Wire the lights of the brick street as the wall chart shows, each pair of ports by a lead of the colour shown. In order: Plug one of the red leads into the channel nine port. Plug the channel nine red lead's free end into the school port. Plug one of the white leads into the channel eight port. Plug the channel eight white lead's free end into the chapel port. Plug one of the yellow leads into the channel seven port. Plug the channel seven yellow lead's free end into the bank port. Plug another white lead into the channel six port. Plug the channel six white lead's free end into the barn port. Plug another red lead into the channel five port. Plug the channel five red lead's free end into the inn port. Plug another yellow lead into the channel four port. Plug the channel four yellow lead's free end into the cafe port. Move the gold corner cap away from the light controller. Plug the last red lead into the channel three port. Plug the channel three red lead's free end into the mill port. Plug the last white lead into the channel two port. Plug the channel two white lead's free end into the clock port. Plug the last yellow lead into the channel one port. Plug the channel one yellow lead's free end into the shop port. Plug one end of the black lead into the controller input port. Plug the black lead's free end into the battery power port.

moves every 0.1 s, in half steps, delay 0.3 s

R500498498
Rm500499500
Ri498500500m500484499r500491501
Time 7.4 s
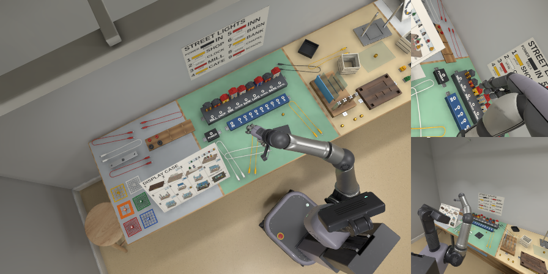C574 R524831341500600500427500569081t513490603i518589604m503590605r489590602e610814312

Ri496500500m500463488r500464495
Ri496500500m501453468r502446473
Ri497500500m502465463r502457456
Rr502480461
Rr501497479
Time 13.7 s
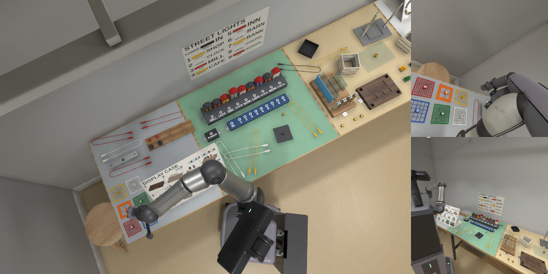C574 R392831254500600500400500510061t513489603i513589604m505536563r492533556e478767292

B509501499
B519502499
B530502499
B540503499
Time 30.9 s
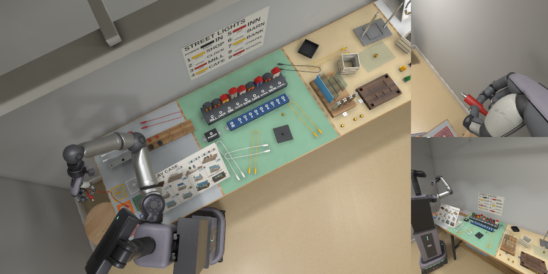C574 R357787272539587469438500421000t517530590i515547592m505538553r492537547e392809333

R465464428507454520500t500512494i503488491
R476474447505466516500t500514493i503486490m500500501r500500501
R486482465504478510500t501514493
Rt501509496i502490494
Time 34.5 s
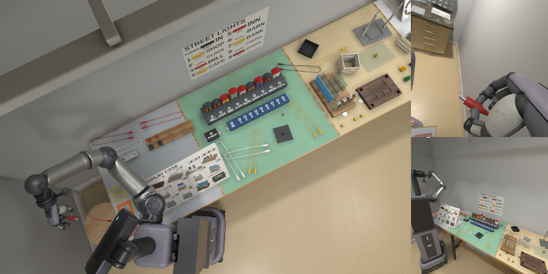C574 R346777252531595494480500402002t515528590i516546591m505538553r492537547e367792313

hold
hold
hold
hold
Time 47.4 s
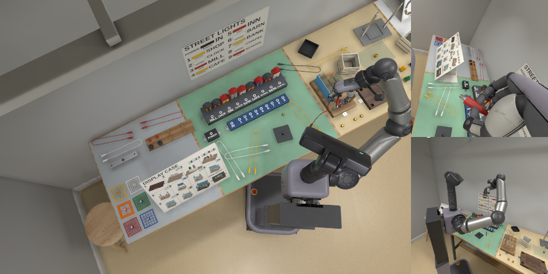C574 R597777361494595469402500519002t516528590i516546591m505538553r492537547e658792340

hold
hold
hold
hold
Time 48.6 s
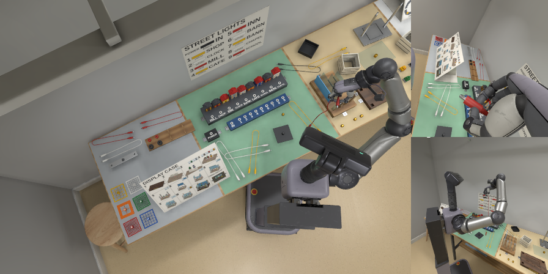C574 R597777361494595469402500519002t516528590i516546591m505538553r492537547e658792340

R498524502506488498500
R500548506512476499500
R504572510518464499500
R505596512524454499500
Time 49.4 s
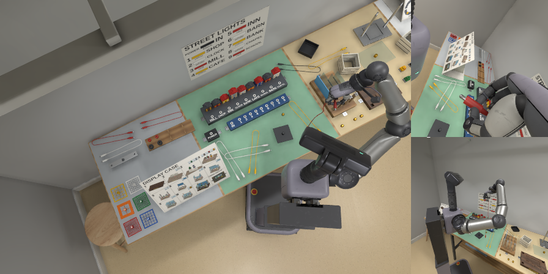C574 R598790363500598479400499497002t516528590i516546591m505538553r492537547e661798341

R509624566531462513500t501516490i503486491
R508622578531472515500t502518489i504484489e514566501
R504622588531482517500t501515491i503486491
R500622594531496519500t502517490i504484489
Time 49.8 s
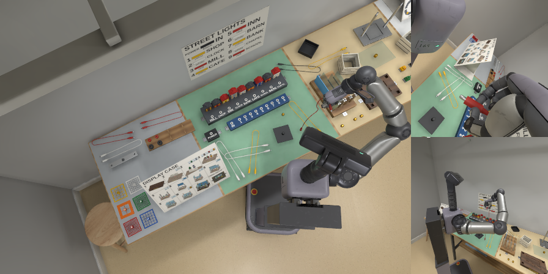C574 R600811370500600496405498468001t515529590i516547591m505538553r492537547e665807340

R496620596533506520500t502519488i504482487
R491620598533516520500
R490618596533522520500e506558490
R484616593531530517500t503519488e502558494
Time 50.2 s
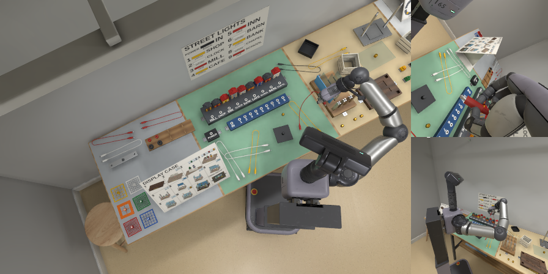C574 R600831386488599512409494459001t515529590i516547591m505538553r492537547e667818341

R476614591529534517500i504481486
R460612582527540515500
R447612574525542515500
R435610565525546513500
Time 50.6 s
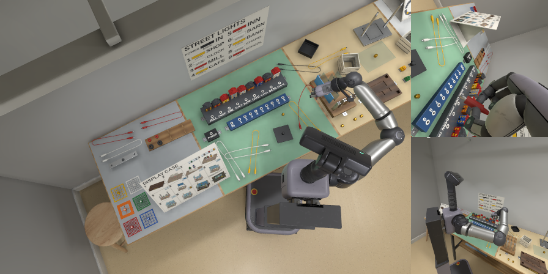C574 R598851402481593531405491469000t515529590i516547591m505538553r492537547e669827339

R429608561525546513500e475548519
R427604555528546511500e467556522
R430600549530542509500e459568522
R436594541532538507500e453586512
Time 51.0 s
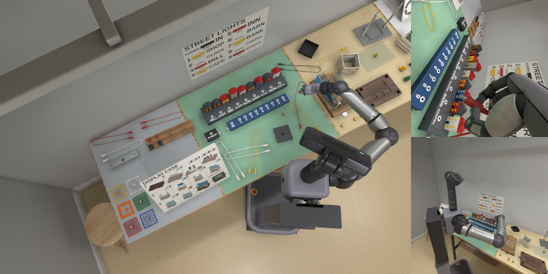C574 R592868414483587546402487488000t515529590i516547591m505538553r492537547e667835340

R444590531534534506500
R455584522534530502500
R465580514534528500500
R471570511532526497500e417650434
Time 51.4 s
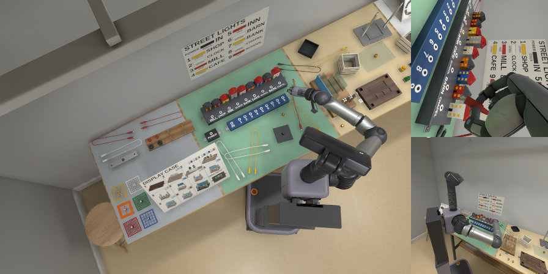C574 R580887424493577564402482512000t515529590i516547591m505538553r492537547e660845344

R480562507530522495500e386662407
R492550506522520495500e382640404
R502540502514516497500e400598419
R506526500e434554449
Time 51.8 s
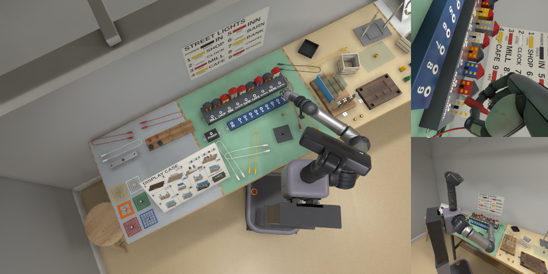C574 R574899427503563577405479521000t515529590i516547591m505538553r492537547e650866339

R504514500504506498500e463526474
Rt502516491i503484489
Rt501512494i502488493m500500499r500500499
R498498500500502500500t501508496i501491495
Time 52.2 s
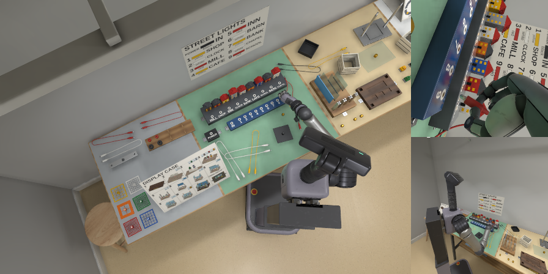C574 R574905428510557582406478526000t515529590i516547591m505538553r492537547e635884326

hold
hold
hold
R498506502504500498500e482510489
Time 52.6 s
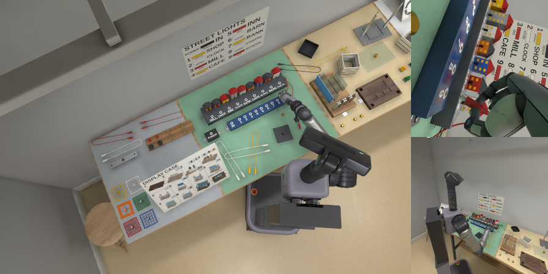C574 R574905428511556582406479527002t515529590i515547592m505538552r492537546e633885325

R498512502508502496500e465518480
R496520502510502494500e459522476
R496524500510502494500e463518478
R498524500
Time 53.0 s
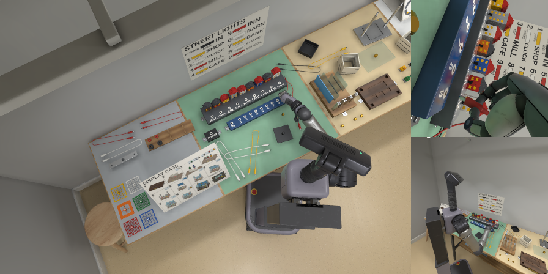C574 R574906428512555583406479528002t515528590i515547592m505538552r492537546e632886324

R500522500
R500514500
R498510500
hold
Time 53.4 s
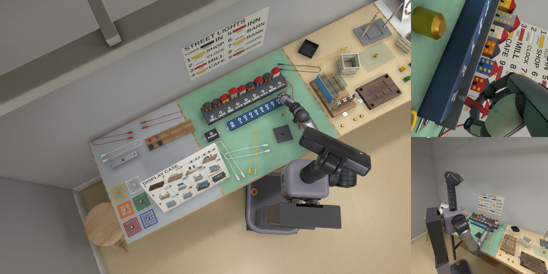C574 R574909428514551585406480527002t515528590i516547592m505538552r492537546e626889321

R498504498t501510496i502490494m500500501r500500501
Rt502512494i503488492
Rt502514493i503486490
Rt503516491i504484489
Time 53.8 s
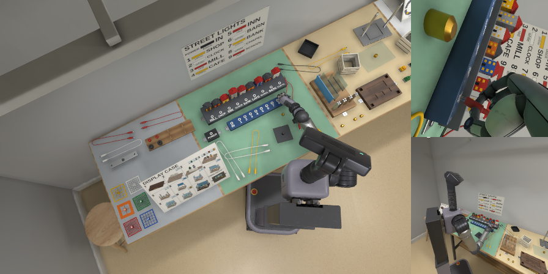C574 R574911428514550585406480527002t515528590i516547592m505538552r492537546e625889321

Rt503518490i504483488
Rt503520488i504482486
R500506500t503521488i504481486
R498508500
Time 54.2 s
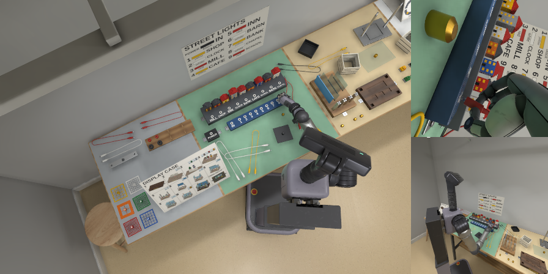C574 R574911428514550585406480527001t515529590i516546591m505538553r492537547e625889320

R496508498
R492510496
R492512496
R492516496
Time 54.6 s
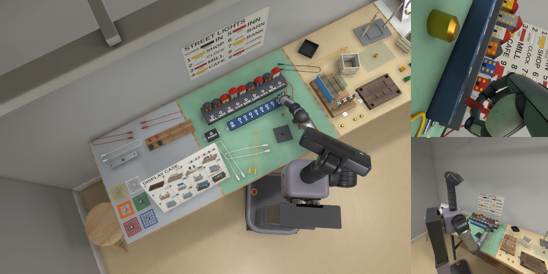C574 R574911428514550585406479527000t515529590i516547591m505538553r492537547e626889321

R494518496498502500500
R496520498498502502500
R498522498
R500524500500500502500
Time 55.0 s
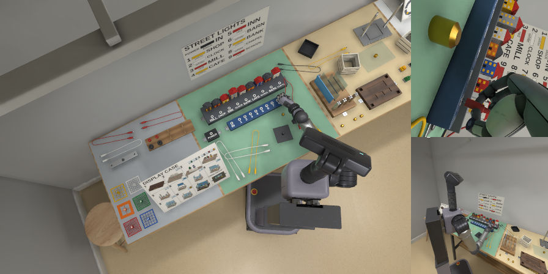C574 R573912428514550586406479527000t513529590i516547591m505538553r492537547e625889320

R502524500500500502500
R502524500t507520487i505480485
R502520498498500502500
hold
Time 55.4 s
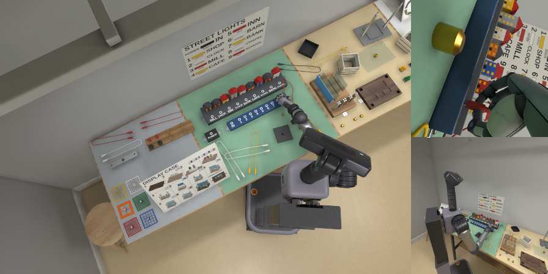C574 R573913428514550586407478528000t511530590i516547591m505538553r492537547e624890320

hold
hold
R502520500
hold
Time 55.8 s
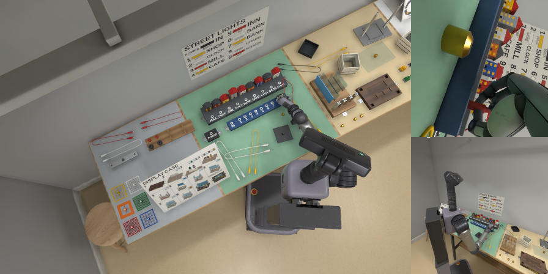C574 R573914428513549586407476528000t510530589i516547591m505538553r492537547e624890320

R500512500498500498500
R498500500500500500500
R498496500
R498494500
R498492500
R498492500
Rt506517490i504483489
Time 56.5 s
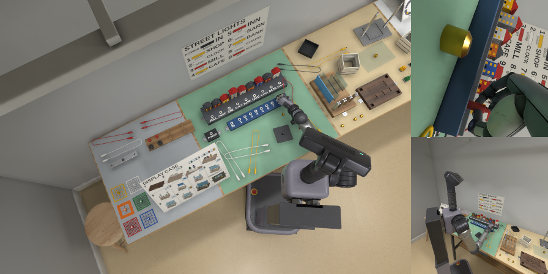C574 R573913428513549586407476528000t511530590i516546591m505538553r492537547e624890320

Rt505513493i503487493m500500499r500500499
Rt504516491i503485491
Rt505518489i504483489
Rt505520487i504482486
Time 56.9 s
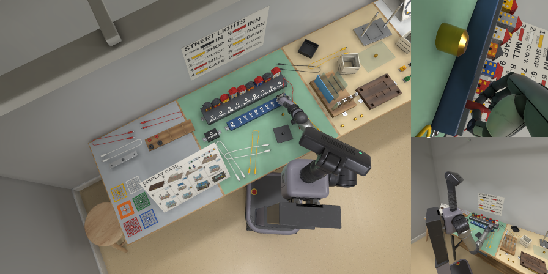C574 R573913428513550586407476528000t512529590i516546591m505538553r492537547e624890319

Rt505522485i504480484m500500501r500500501
Rt502512494i502489494
R498498498t500499500i500500501m500500499r500500499
R498500498t500498500i499501500m500500499r500500499
Rt500498500i499503500
